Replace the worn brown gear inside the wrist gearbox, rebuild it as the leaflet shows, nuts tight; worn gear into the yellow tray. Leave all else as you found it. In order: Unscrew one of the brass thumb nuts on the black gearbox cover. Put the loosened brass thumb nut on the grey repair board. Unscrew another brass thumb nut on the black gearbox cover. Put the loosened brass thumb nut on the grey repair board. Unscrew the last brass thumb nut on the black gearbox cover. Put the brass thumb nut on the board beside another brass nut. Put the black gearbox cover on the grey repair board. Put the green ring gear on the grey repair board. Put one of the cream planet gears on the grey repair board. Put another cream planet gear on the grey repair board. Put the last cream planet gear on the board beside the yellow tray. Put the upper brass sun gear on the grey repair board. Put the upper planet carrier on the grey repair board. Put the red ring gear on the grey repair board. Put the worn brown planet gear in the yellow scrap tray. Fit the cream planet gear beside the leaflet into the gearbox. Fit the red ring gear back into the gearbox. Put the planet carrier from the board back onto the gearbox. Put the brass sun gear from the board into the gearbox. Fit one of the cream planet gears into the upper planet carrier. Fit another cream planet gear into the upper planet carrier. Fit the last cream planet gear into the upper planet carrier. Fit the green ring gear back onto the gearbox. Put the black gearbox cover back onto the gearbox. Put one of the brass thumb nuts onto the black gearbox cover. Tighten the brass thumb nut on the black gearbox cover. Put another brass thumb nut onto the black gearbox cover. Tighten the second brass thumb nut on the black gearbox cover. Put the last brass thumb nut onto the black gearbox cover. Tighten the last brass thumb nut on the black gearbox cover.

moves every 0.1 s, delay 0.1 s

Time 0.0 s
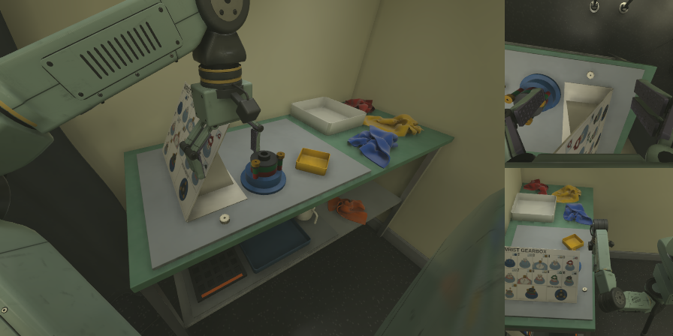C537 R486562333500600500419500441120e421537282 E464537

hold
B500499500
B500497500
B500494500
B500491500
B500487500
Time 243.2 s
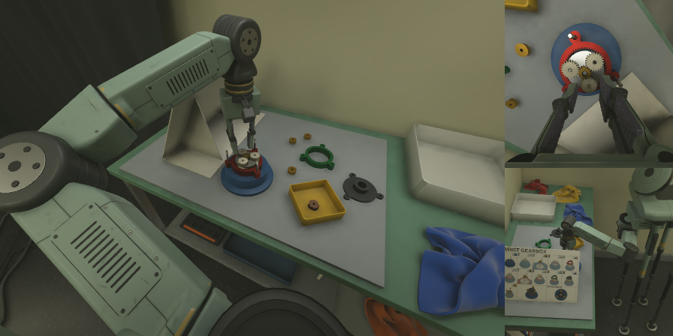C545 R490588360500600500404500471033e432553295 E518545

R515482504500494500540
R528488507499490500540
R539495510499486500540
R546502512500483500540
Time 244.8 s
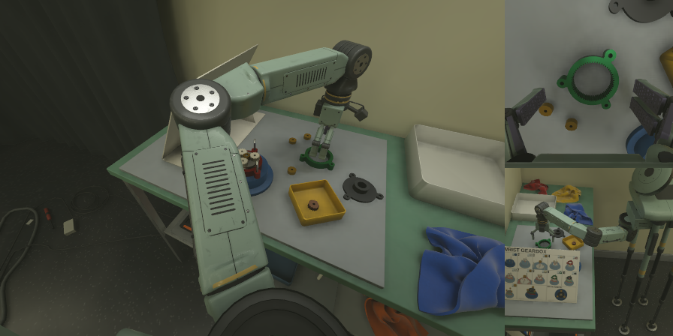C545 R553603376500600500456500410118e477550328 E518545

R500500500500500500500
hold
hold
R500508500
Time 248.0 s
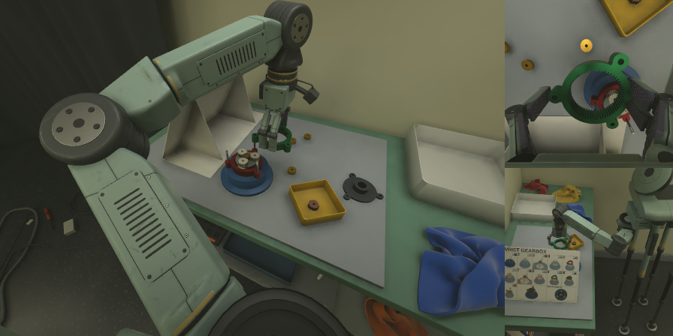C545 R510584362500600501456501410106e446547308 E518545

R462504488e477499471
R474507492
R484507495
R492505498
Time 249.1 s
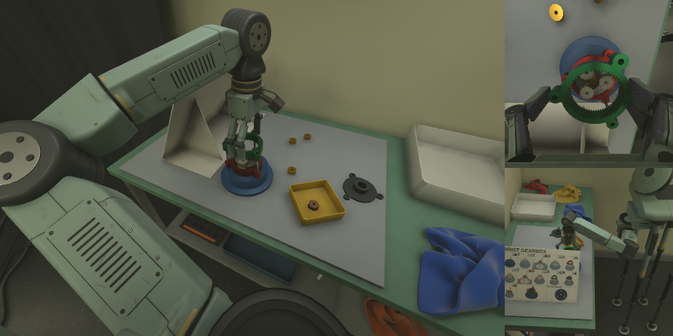C545 R494587357500600500456500410106e434549295 E518545

R500504500
R500503500
R500503500
R500504500
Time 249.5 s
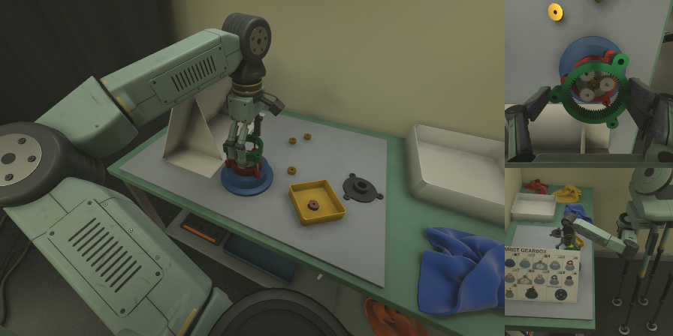C545 R495589357500600500456500410106e433550295 E518545

R500505500
R500505500
R500505500
R500504500
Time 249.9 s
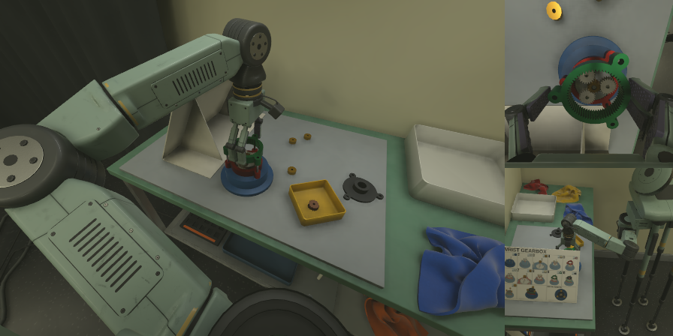C545 R495591357500600500456500410106e433551295 E518545

R500503500
R500503500
R500503500
R500504500
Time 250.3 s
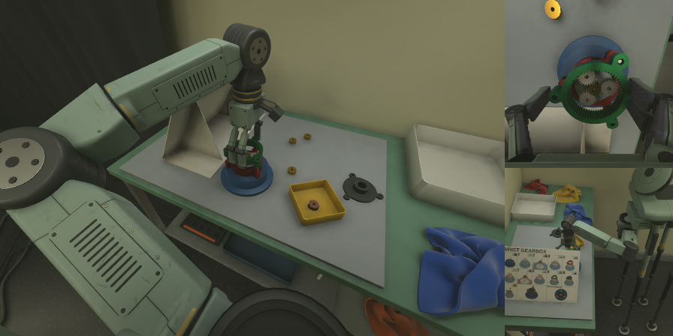C545 R495592357500600500456500410106e432551295 E518545

R500504500
R500503500
R500502500
R500504500
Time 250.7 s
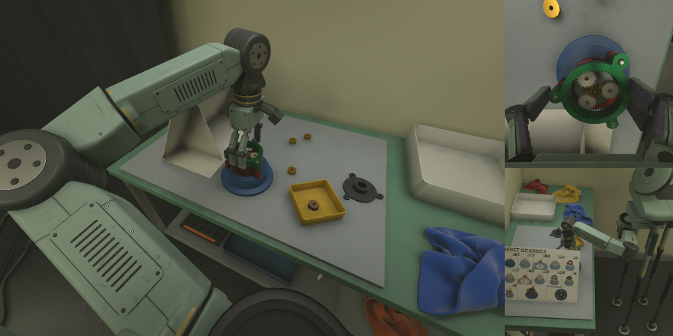C545 R495594357500600500456500410106e432552295 E518545

R500505500
R500505500
R500505500
R500505500
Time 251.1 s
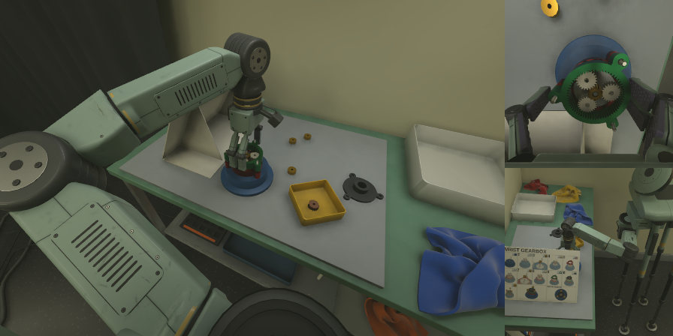C545 R495596357500600500456500410106e432553295 E518545

R500505500
hold
hold
R500500500
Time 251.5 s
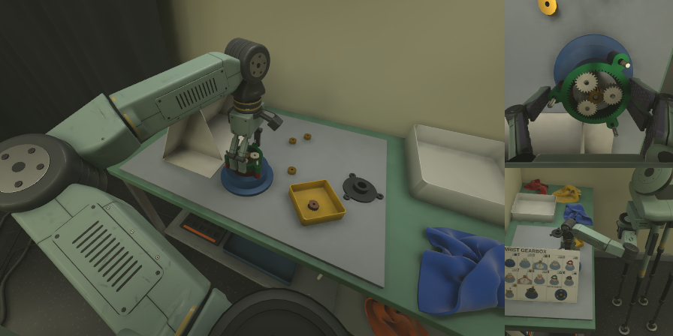C545 R495598357500600500456500410106e432554295 E518545

hold
hold
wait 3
R500500500501500500510
R500500500501500500509
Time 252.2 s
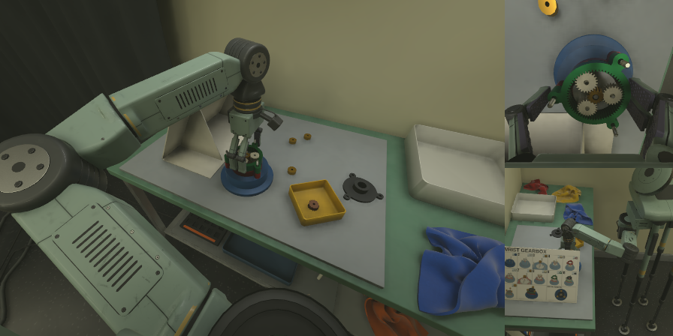C545 R495598357500600500456500410107e431554295 E518545

R500500500500500500500
hold
R500494500
R500480500
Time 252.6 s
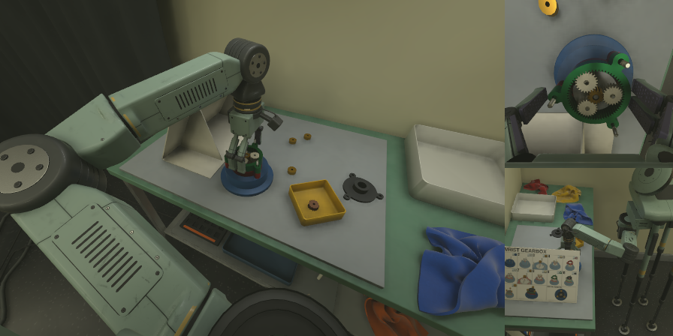C545 R495597357500600500456500410115e432554295 E518545

R502464499
R508450498
R518451496500500500460
R530465494500500500460
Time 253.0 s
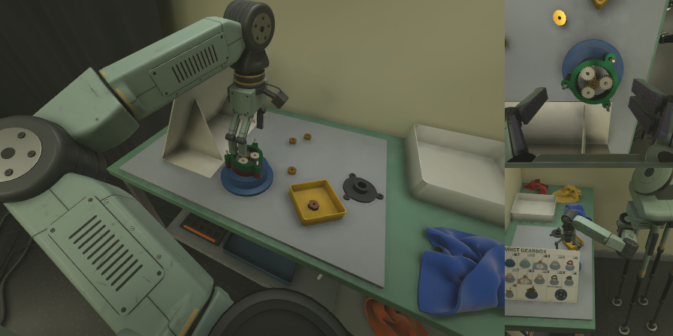C545 R498578356500600500456500410115e437545296 E518545

R542484492500500500460
R554499490500500500460
R562508488500500500460e529496528
R566512487500500500460e533503534
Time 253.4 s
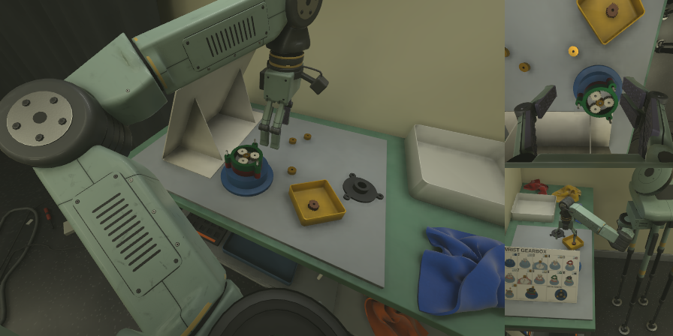C545 R517575353500600500456500410090e444540301 E518545

R566513487500500500468
R567513487e542507534
R567515486e546510534
R566520487
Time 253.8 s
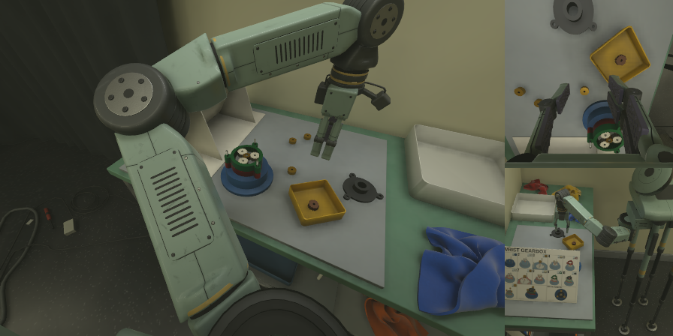C545 R549581346499600500456500410053e466542319 E518545

R560525488
R550531490e538515521
R537532494e528527521
R524529496
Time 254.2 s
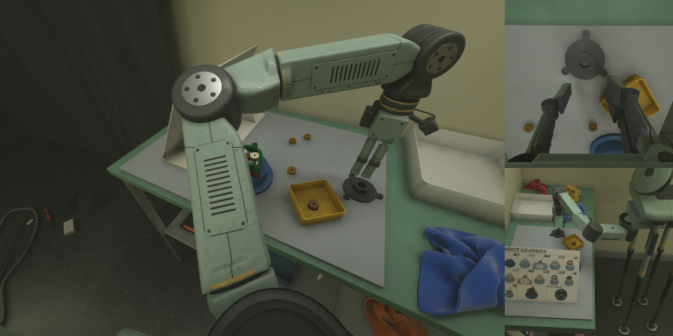C545 R571594342499600500456500410053e483548329 E518545

R513521498
R505510499
hold
hold
